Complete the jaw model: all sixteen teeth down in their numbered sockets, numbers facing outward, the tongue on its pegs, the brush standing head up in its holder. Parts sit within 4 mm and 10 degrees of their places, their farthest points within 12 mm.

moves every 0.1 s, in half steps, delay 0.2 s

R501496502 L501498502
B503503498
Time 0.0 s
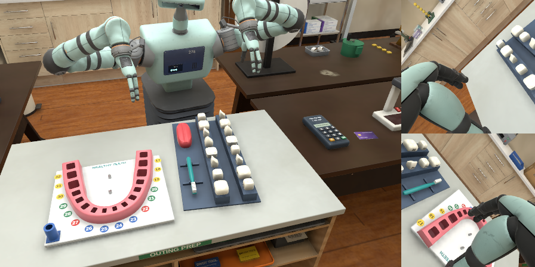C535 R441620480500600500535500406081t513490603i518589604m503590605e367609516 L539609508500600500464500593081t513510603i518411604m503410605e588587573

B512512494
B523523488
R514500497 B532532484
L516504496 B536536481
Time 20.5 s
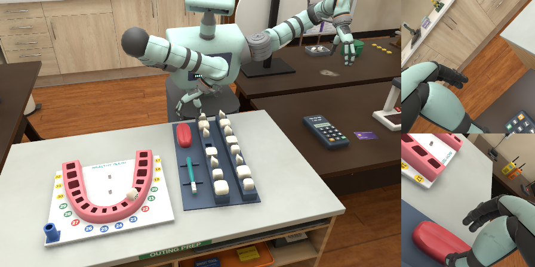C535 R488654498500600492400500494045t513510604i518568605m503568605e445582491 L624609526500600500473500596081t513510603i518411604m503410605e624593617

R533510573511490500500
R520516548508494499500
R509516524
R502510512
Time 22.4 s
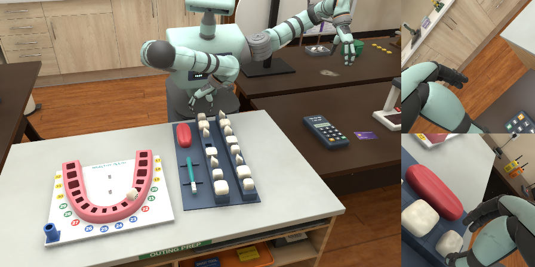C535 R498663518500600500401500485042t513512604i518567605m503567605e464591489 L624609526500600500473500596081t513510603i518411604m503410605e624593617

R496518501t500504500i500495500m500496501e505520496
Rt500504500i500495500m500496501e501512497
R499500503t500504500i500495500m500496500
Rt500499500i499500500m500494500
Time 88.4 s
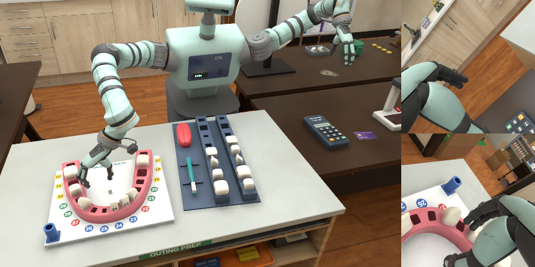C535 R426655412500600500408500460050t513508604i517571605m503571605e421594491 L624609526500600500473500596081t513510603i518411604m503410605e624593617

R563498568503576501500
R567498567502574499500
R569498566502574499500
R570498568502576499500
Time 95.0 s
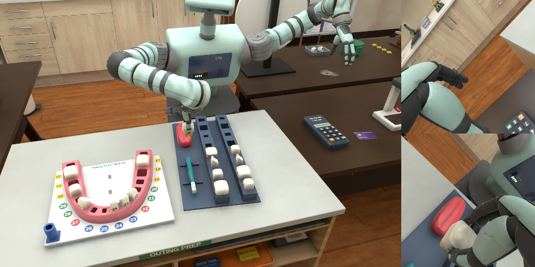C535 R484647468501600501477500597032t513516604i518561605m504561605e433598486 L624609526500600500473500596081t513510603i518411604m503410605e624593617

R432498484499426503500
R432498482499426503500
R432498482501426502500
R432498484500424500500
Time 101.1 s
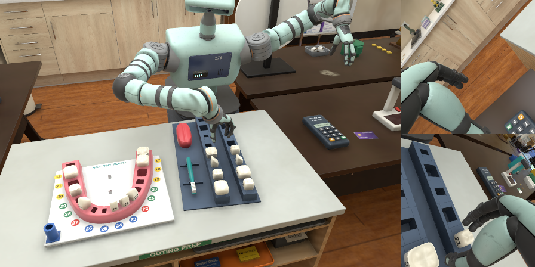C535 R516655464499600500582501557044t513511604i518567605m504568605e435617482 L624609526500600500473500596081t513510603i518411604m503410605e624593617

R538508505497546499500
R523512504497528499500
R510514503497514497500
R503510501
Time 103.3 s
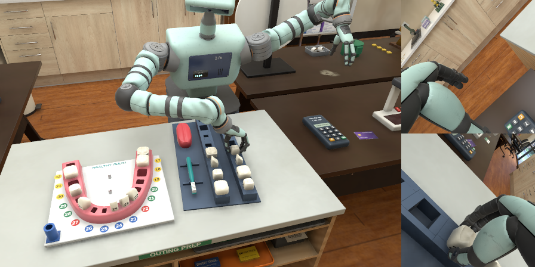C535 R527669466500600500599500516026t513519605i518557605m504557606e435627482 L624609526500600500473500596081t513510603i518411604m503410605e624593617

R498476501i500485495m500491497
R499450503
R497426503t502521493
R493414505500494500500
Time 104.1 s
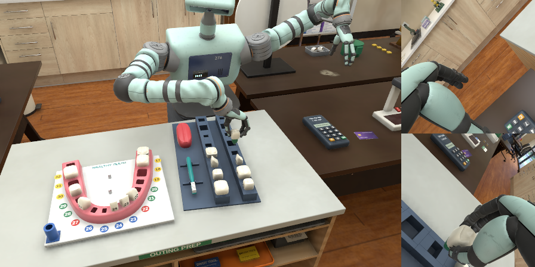C535 R526650466500600499598500521024t513520604i518556605m503556605e436617482 L624609526500600500473500596081t513510603i518411604m503410605e624593617

R436496511500430500500
R427498505502428499500
R421498499501426502500
R416498492501426502500
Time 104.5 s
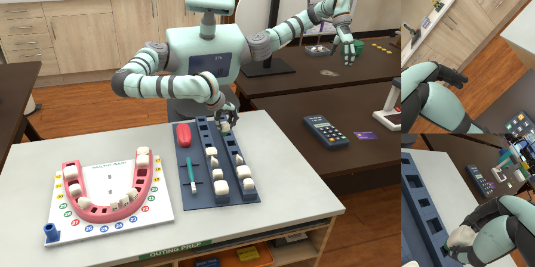C535 R515646468500600499579500561024t513520604i518556605m503556605e434613483 L624609526500600500473500596081t513510603i518411604m503410605e624593617

R414498487501426502500
R411498477501426502500
R407498468499426503500
R408500459499426503500
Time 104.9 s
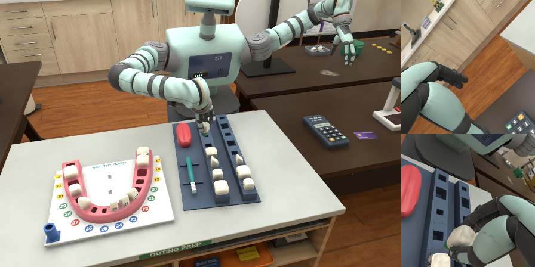C535 R498646466501600500534500594024t513520604i518556605m503556605e432607484 L624609526500600500473500596081t513510603i518411604m503410605e624593617

R410500452499426503500
R413500442499426503500
R416498433499426503500
R419496425498424501500
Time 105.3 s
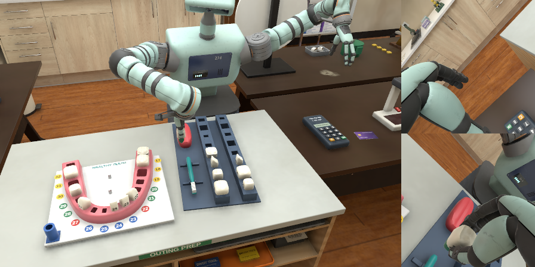C535 R478646457501600500479500598024t513520604i518556605m503556605e435596486 L624609526500600500473500596081t513510603i518411604m503410605e624593617

R424496421496424501500
R430498415497426503500
R437498410497426503500
R449498414497430503500
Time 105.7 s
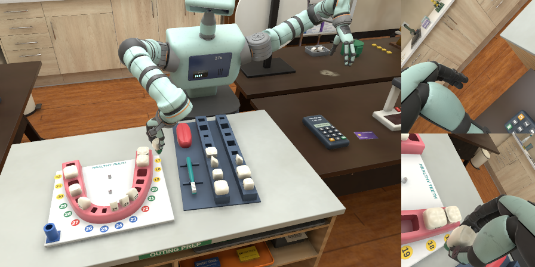C535 R461646441502600501430501571024t513520604i518556605m503556605e443589488 L624609526500600500473500596081t513510603i518411604m503410605e624593617

R461498423497438503500
R473500444496454501500
R483506466496472501500
R489510483498486501500
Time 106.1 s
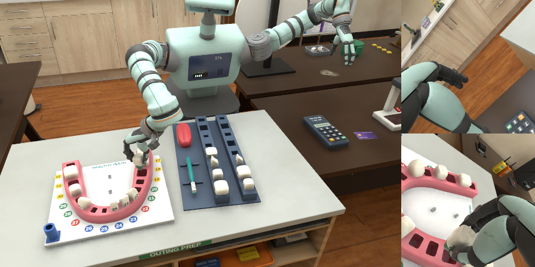C535 R451646422501600501404501528024t513520604i518556605m503556605e448594486 L624609526500600500473500596081t513510603i518411604m503410605e624593617

R494514496
R496510501
R497502503498500501500
hold
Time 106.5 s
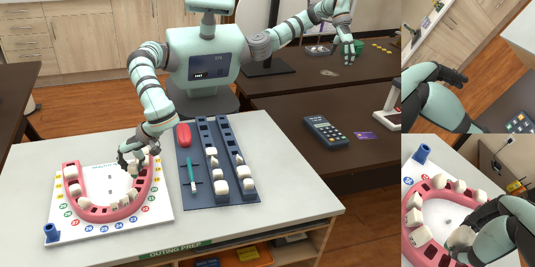C535 R449649417501600501401501515024t513520604i518556605m503556605e449597485 L624609526500600500473500596081t513510603i518411604m503410605e624593617

hold
hold
hold
R498498505
hold
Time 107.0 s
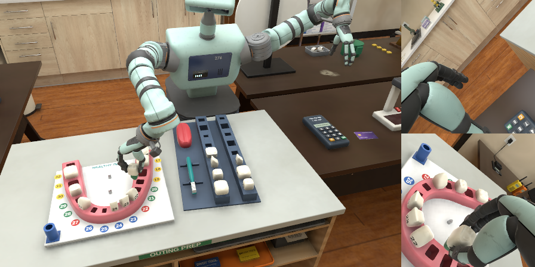C535 R449649417501600500401501515024t513520604i518556605m503556605e448597485 L624609526500600500473500596081t513510603i518411604m503410605e624593617

hold
hold
R499506504
R499518504
R499532503
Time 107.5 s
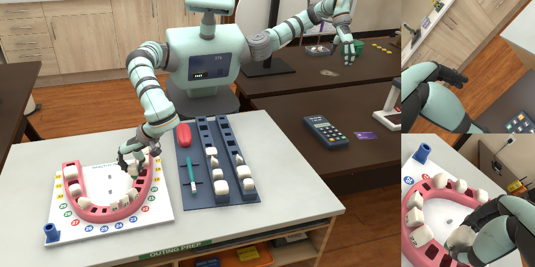C535 R449649417501600500401501514024t513520604i518556605m503556605e448597485 L624609526500600500473500596081t513510603i518411604m503410605e624593617

R499544503
R499548503
R497546503
R497536503498500501500
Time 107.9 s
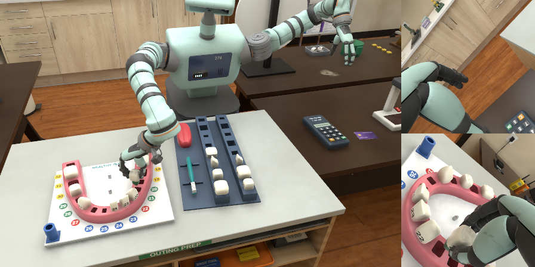C535 R449656417500600500401500514024t513520604i518556605m503556605e448601484 L624609526500600500473500596081t513510603i518411604m503410605e624593617

R498526505
R498520505t501522493i499486496m501493498
R496516501
R496510501
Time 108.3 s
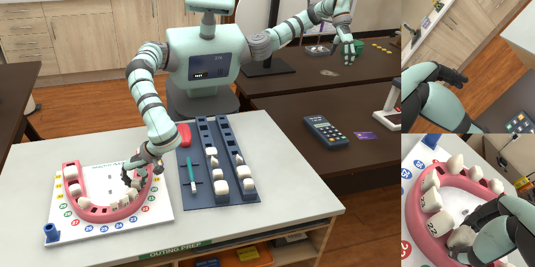C535 R449665417500600500401500514024t513520604i518556605m503556605e447605483 L624609526500600500473500596081t513510603i518411604m503410605e624593617

hold
R497502503
hold
Rt501517495i499489497m500495498
R497500503t500506499i500496499m500498499
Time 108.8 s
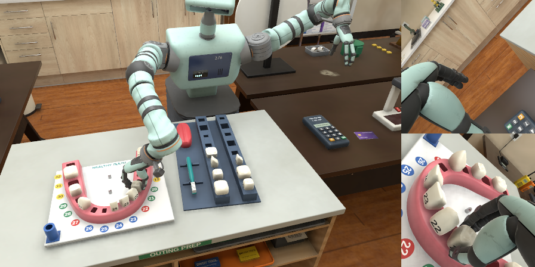C535 R449667417500600500401500514025t513519604i518557605m504557605e447606483 L624609526500600500473500596081t513510603i518411604m503410605e624593617

Rt500499500i500501500m500501500
R497498503t500499500i500501500m500501500
R497494503t500499500i500502500m500502500
R497484503t500498500i500502500m500503500
R498472505t500495500i500506500m500506500
R499454504t500494500i500507500m500507500
R502444506t500496500
R516456513500498500500i500503500
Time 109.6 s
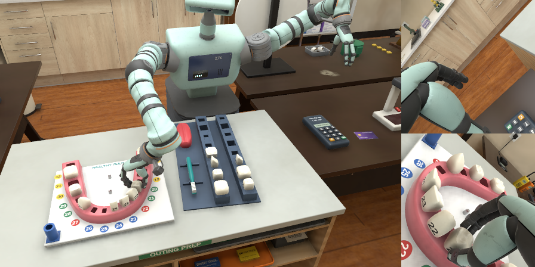C535 R449664417500600500401500514032t513516604i518560605m504561605e447604483 L624609526500600500473500596081t513510603i518411604m503410605e624593617

R534474522503494501500t500502500i500499500m499499500
R561488533504490501500
R584496544504488499500i500499500
R596496552506486498500
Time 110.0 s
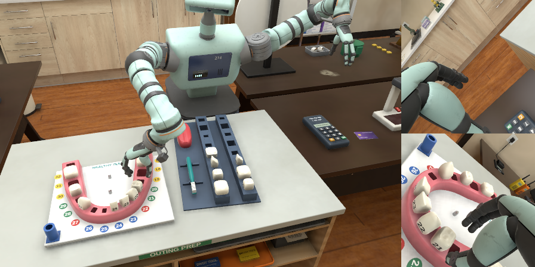C535 R453655419500600500401500512040t513512604i518565605m504565605e448598484 L624609526500600500473500596081t513510603i518411604m503410605e624593617

R602498558508486499500
R606498557508486499500e551502507
R605498555508484499500 Le505504492
R603500556508484499500
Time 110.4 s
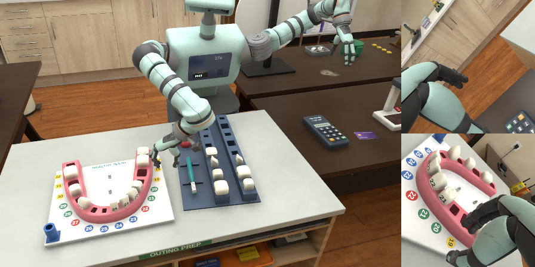C535 R474655430500600504400500502037t513514604i518564605m503564605e455593486 L624609526500600500473500596081t513510603i518411604m503410605e624593617

R600500553506486500500
R584502544504488501500
R565510538504490499500
R539514524504494499500
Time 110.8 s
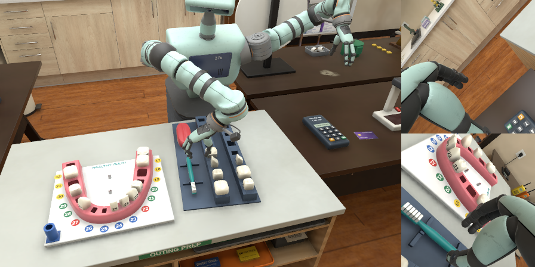C535 R498655442498600509401499490037t513514604i518564605m503564605e468593489 L624609526500600500473500596081t513510603i518411604m503410605e625594617

R515514512
R502508506
hold
R496498501
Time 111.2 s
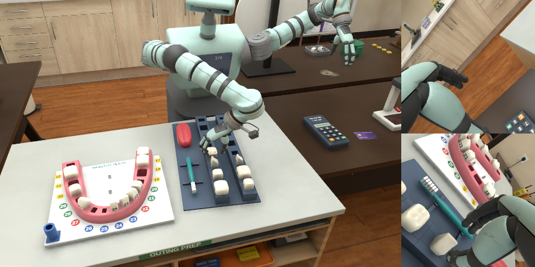C535 R509658448497599512401499485037t513514604i518564605m503564605e476596491 L624609526500600500473500596081t513510603i518411604m503410605e625593617

hold
R496500501500498500500
R496512501
R496524501t500503500i500497500m500497500
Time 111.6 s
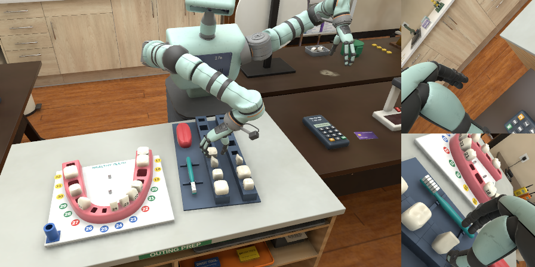C535 R509659448498599512401499485037t513514604i518564605m503564605e476596491 L624609526500600500473500596081t513510603i518411604m503410605e625593617

R496534501499500498500t500505500i500495500m500495500
R498538501i500495500
R496530501t500504500i500495500m500495500
R497516503t500504500i500495500m500495500
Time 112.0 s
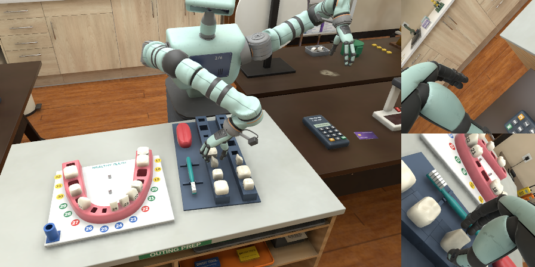C535 R509665448498599512401500484031t513517604i518561605m503561605e476599490 L624609526500600500473500596081t513510603i518411604m503410605e625593617

R497506503t500504500i500495500m500495500
Rt500504500i500495500m500495500
R498498501t500504500i500495500m500495500
Rt500503499i500498499m500499499
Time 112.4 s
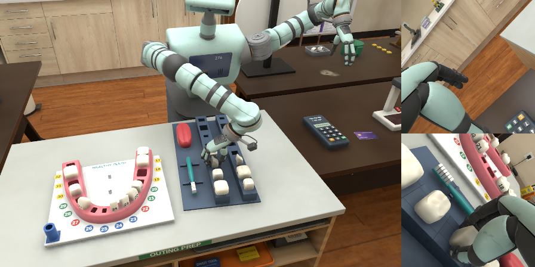C535 R509669447498599512401500484022t513521605i518555605m503555605e476602489 L624609526500600500473500596081t513510603i518411604m503410605e625593617

Rt500510498i500495498m500498499
Rt501516495i499492497m501497498
Rt501517495i499490497m501495498
Ri499489497m501494498
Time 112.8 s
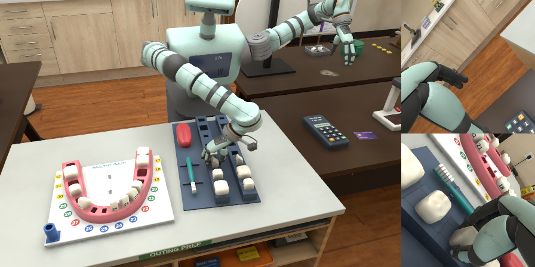C535 R509669447498599512401500484019t513522605i518554605m503554605e476603489 L624609526500600500473500596081t513510603i518411604m503410605e625593617

R497492503
R497484503m500494498
R496462501
R496434501
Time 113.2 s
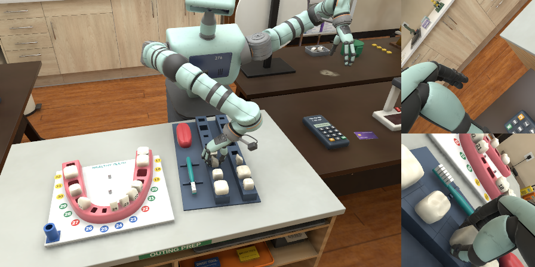C535 R509668447498599512401500484018t513523604i517554605m504554605e476602489 L624609526500600500473500596081t513510603i518411604m503410605e625594617

R491416499500496500500
R481412494502492499500
R460430483502486499500
R435458466500476500500
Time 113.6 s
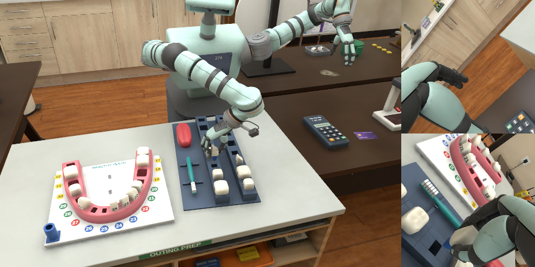C535 R508654447498599512402500482018t513523604i517554605m503554605e475594491 L624609526500600500473500596081t513510603i518411604m503410605e625593617

R414480451500468500500
R398492442500462500500
R393496439498458501500
R393496439498456501500e405504492
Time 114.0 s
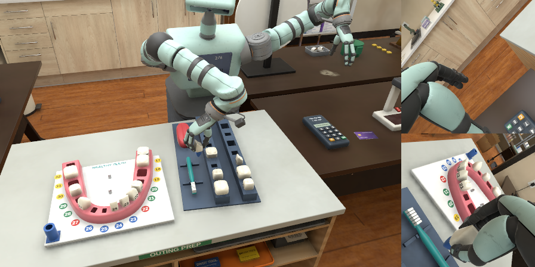C535 R492646438496599512407501462018t513523604i517554605m503554605e464586491 L624609526500600500473500596081t513510603i518411604m503410605e625593617

R393496439500458500500
R391498440500458500500
R391498440497458499500
R393498439497458499500
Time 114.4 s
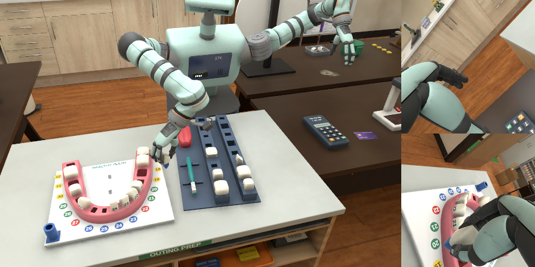C535 R469646423492599510425501434018t513523604i517554605m503554605e443585489 L624609526500600500473500596081t513510603i518411604m503410605e625594617

R392498437500458500500
R390498438500458500500
R395498440497458499500
R404498446497462499500
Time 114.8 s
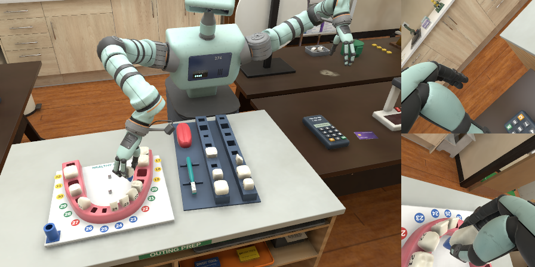C535 R445646409490599508450501413018t513523604i517554605m503554605e425589491 L624609526500600500473500596081t513510603i518411604m503410605e625594617

R420500457498470501500
R447504471498480501500
R473508484497488499500
R490514495
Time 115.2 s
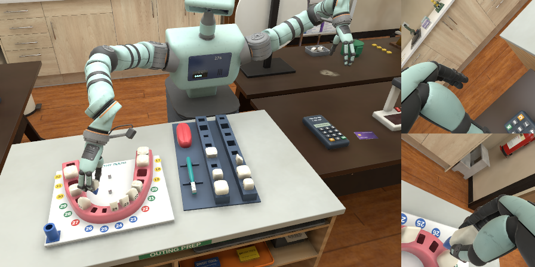C535 R425647398488599504474501403018t513523604i517554605m503554605e418597491 L624608526500600500473500596081t513510603i518411604m503410605e625594617

R499512503
R501504504
hold
hold
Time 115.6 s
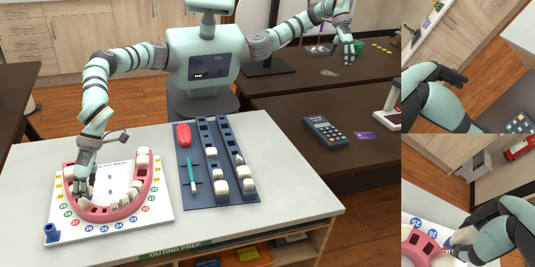C535 R423649396489599503478500402018t513523604i517554605m503554605e417600491 L624609526500600500473500596081t513510603i518411604m503410605e625594617

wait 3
R501496502
hold
hold
Rt502516495
hold
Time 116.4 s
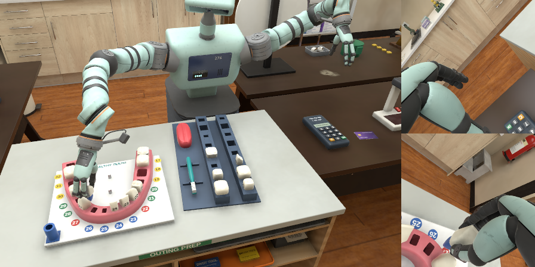C535 R423649396489599503478500403018t513523604i517554605m503554605e417600490 L624609526500600500473500596081t513510603i518411604m503410605e625594617

R499502504
R500512506497500499500
R500524506
R498536507497500499500
R498544505
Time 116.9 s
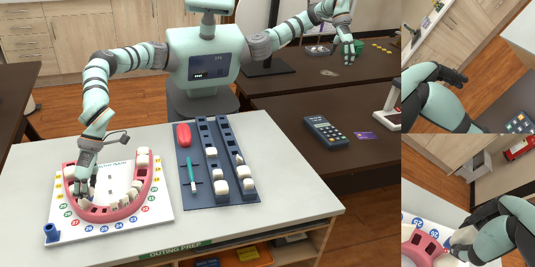C535 R423651396489599502478500403018t513523604i517554605m503554605e416600491 L624609526500600500473500596081t513510603i518411604m503410605e625594617

R499548503
R501542502
R499532504
R499524504
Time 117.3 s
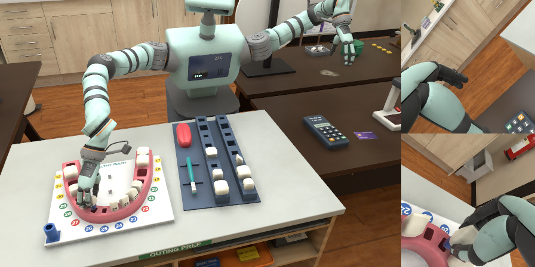C535 R423661397489599501478499403018t513523604i517554605m503554605e415604490 L624609526500600500473500596081t513510603i518411604m503410605e625594617

R499518503
R499512503
hold
hold
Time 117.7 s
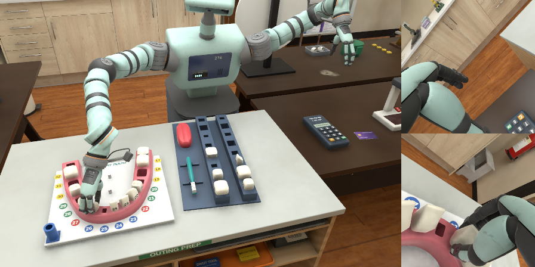C535 R423667397489599501478499403018t513523604i517554605m503554605e415607490 L624609526500600500473500596081t513510603i518411604m503410605e625594617

R499500503t501508498i500494498m500497499
Rt500499500i500499500m500499500
R501498504i500501500m500501500
R501494504t500499500i500502500m500502500
R499486504t500498500i500502500m500502500
R499474504t500497500i500503500m500503500
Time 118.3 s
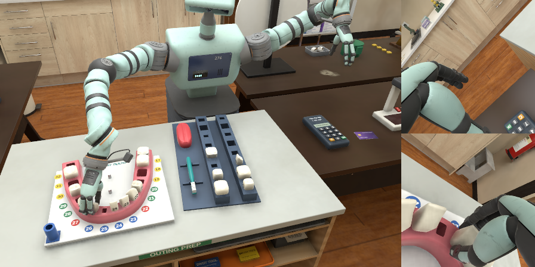C535 R423667397489599501478499403021t513522604i517555606m503555605e415607490 L624609526500600500473500596081t513510603i518411604m503410605e625594616

R499452504t500493500i500507500m500507500
R502440506t500495500
R514452510499504498500
R530472517499510498500
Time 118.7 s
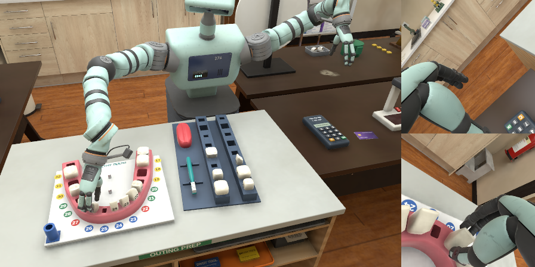C535 R423661397490599501478499403028t513519604i517559606m503559605e414604491 L624609526500600500473500596081t513510603i518411604m503410605e625594617

R553486529499518496500
R578494544497526492500
R596496552497530491500
R603498556497534491500
